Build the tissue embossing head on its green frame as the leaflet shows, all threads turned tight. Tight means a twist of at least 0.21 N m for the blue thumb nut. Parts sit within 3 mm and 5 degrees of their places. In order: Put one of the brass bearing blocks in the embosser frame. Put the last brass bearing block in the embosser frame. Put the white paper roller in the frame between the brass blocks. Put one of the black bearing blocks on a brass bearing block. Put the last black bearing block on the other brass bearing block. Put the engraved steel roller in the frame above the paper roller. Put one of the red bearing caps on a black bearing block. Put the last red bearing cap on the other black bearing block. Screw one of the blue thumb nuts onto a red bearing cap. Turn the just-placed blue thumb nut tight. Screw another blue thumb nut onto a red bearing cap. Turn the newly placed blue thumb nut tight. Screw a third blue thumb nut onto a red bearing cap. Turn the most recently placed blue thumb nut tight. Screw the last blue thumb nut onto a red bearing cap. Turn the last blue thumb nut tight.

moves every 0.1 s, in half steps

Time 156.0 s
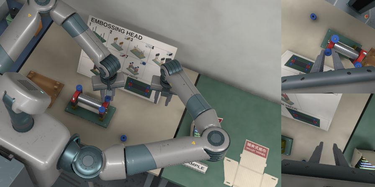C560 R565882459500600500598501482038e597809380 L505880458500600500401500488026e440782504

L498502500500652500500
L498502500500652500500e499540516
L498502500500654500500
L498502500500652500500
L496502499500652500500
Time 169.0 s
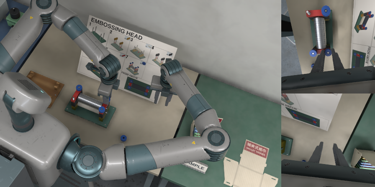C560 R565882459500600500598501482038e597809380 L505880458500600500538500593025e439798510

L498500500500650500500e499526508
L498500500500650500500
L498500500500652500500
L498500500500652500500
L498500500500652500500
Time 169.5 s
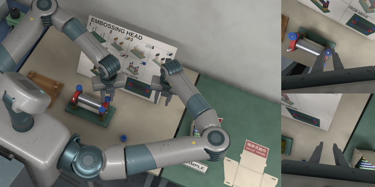C560 R565882459500600500598501482038e597809381 L505880458500600500599500511025e439803511

L498500500500650500500e499520504
L498500500500650500500
L498500500500650500500
L498500500500650500500
L498500500500650500500
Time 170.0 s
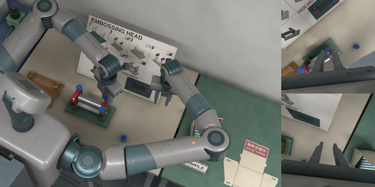C560 R565882459500600500598501482038e597809380 L505880458500600500558500419025e439807512

L498500500502650500500e502512500
Re500498502 L498500500502652500500
L498500500502648500500
L498500500500586498500
L498500500500496498513
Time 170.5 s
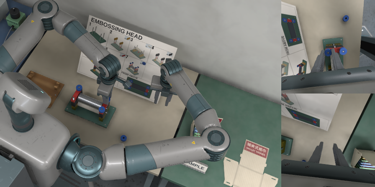C560 R565882459500600500598501482038e597809380 L505881458500600500463500407025e439809512

L498500500500416498500
L496498499500376500500
L496496499500362500500
L496496499500360500500
L498498500500358500500e500484498
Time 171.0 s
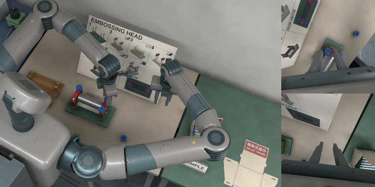C560 R565882459500600500598501482038e597808380 L505881458500600500536500407038e439808512

L498498500500358500500
L498498498500358500500
L498498498500360500500
L496496499500360500500e501482496
L498496500500360500500
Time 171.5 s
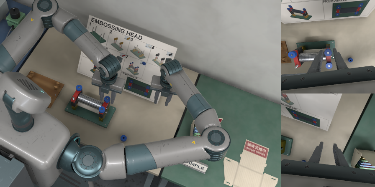C560 R565882459500600500598501482038e597808381 L505881458500600500598500480038e439804511

L496498499500358500500
L496498497500358498500
L496498499500358498500e499478496
L498498500500358498500
L498498500500358500500
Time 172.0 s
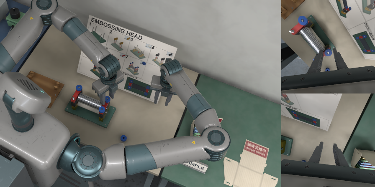C560 R565882459500600500598501482038e597808380 L505880458500600501569500572038e439799510

L498498500500362500500
L498498500500424500500
L496498499500510500462
L496498497500586500500e499514504
L496498499500624500500
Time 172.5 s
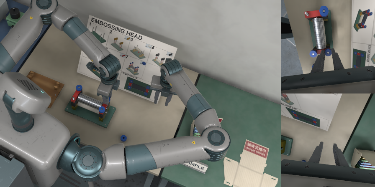C560 R565882459500600500598501482038e597808380 L505880458500600500540500592025e439798510

L498500500500638500500
L498500500500640500500
L498500500500642500500
L498500500500642500500e499522506
L498500500500642500500
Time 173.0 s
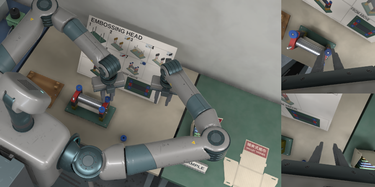C560 R565882459500600500598501482038e597808380 L505880458500600500598500518025e439803511

L498500500500642500500
L498500500500640500500
L498500500500640500500
L498500500500642500500
L498500500500642500500e500514502
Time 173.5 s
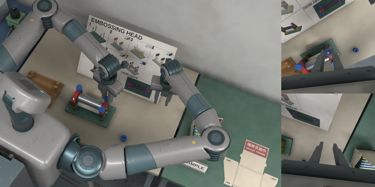C560 R565882459500600500598501482038e597808381 L505880458500600500568500427025e439807512

L498500500500642500500
L498498500500500500500
hold
hold
hold
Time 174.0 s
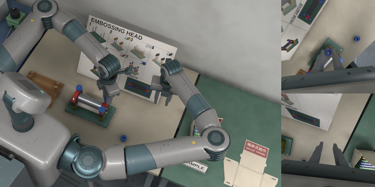C560 R565882459500600500598501482038e597809380 L505880458500600500547500412025e439807512

hold
L496498499500494500513
hold
hold
hold
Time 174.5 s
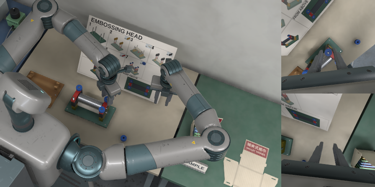C560 R565882459500600500598501482038e597809380 L505880458500600500553500415038e439807512

hold
hold
L499474496
L503454493500494500506
L517448477500472500500
L531462457500448500500
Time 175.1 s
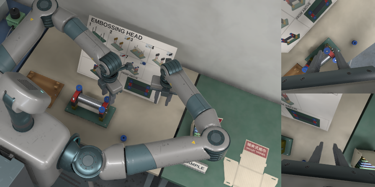C560 R565882459500600500598500482038e597808380 L506874457500600500559500420044e440803511

L548490432500422500500
L559518411500404500500
L562546400500394500500
L558562397500390498500
L550576397500392498500
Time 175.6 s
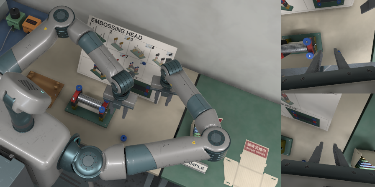C560 R565882459499600500598501482038e597809380 L518881438499600500597501476044e457802499

L543582402500400498500
L534576415498422498500
L529564432498450498500
L518540457498474498500
hold
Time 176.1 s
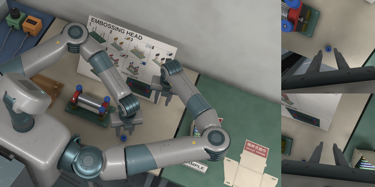C560 R565882459500600500598501482038e597808381 L525894424500600500598500519044e470810486

hold
hold
hold
L496524499
L496548497
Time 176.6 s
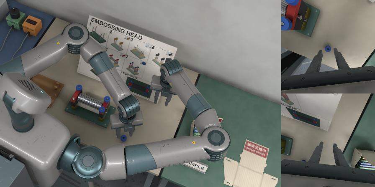C560 R565882459500600500598501482038e597808381 L525896423500600500598500520044e470811486

L496562497
L498558500
L498538500
L498518500500500500460
L498504500500500500460
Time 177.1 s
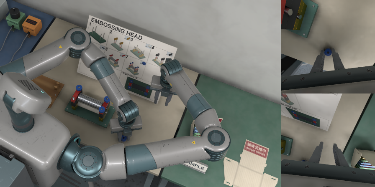C560 R565882459500600500598501482038e597808381 L525906423500600500598500520027e471817485

L498500500500500500473
hold
L496494501500498498500
L489464504500488498500
L476428510500474500500
L454396520500442500500
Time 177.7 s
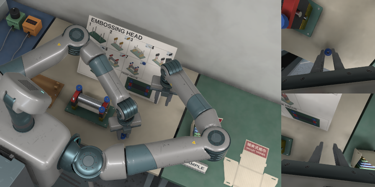C560 R565882459499600500598501482038e597808381 L524899424501600500596499528027e470814487

L434384528500412500500
L416388537500388502500e435412553
L407398539500376502500e427412553
L402410543500372502500e421414550
L398422544500372502500e413418549
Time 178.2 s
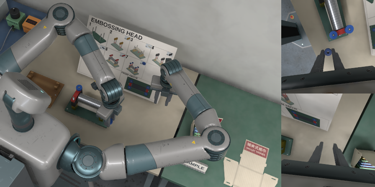C560 R565882459499600500598501482038e597808381 L507878432501600500547499589027e457797497

L395436551500372502500e403424551
L389448558500372502500e392432553
L381460571500372502500e375440558
L377472581498372502500e361448557
L374488586498374502500
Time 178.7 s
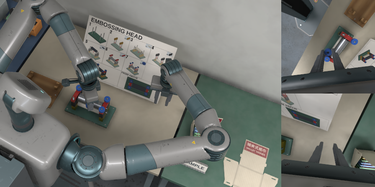C560 R565882459499600500598501482038e597808381 L484869446501600500459500591027e434782508

L380504585500380502500
L403526569500406502500
L434540549502438502500
L463534526500468502500
L484520511
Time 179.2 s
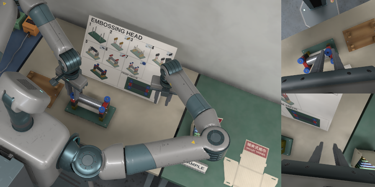C560 R565882459500600500598501482038e597808380 L468874458500600500418500558027e413781516

hold
hold
hold
L498500500502496500500
L498502500502480498500
L498506502502458498500
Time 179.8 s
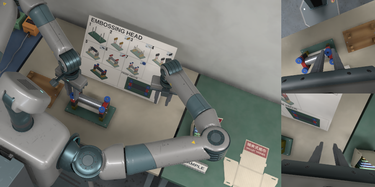C560 R565882459500600500598501482038e597808380 L468875458500600500416500554027e412782516

L498508502500424498500e499490496
L496510501500396500500e503484493
L496510499500376500500e506480491
L496512499500376500500e508484491
L496512499500408500500e505492495
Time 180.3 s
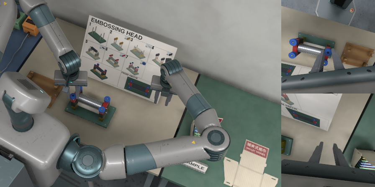C560 R565882459500600500598501482038e597808380 L468877458500600501401500488027e413778514

L498512500
L498512500
L498512500500504500500
L498508500500546500500
L498504500500592500500
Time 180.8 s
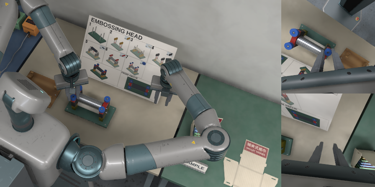C560 R565882459500600500598501482038e597808380 L468880458500600501404500473027e414779514

L498504500500628500500e498528512
L498504500500644500500
L498504500500648500500
L498504500500650500500e498530512
L498504500500650500500
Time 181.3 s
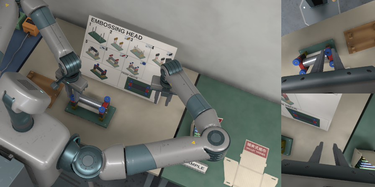C560 R565882459500600500598501482038e597808380 L468880458500600500422500563027e414784517

L498502500500650500500
L498502498500650500500e498528510
L496502497500650500500
L496502499500650498500e497526507
L496502499500652498500
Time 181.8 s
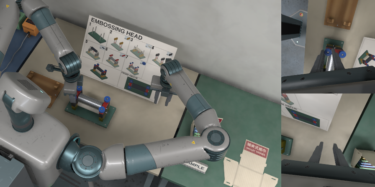C560 R565882459500600500598501482038e597809380 L468880458500600500515500599027e413789518

L496502499500652500500e499524508
L496502499500652500500
L496502499500650500500
L496502499500650498500e497526507
L496502499500650498500
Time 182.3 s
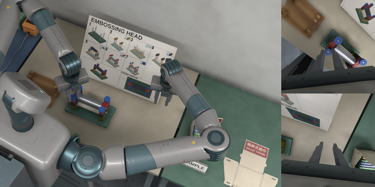C560 R565882459500600500598501482038e597808380 L468880458500600499594500535027e413794520

L496502499500650498500
L496502499500650500500e499520506
L496502499500650500500
L496502499500650498500
L496502501500650498500e497526506
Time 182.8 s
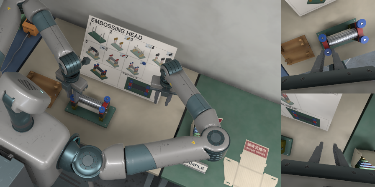C560 R565882459500600500598501482038e597808380 L468880458500600500577500436027e413797520

L496502501500652500500
L496502501500652500500e497520506
L498502502500652500500
L498502502500650500500
L498502500500648500500e497520506
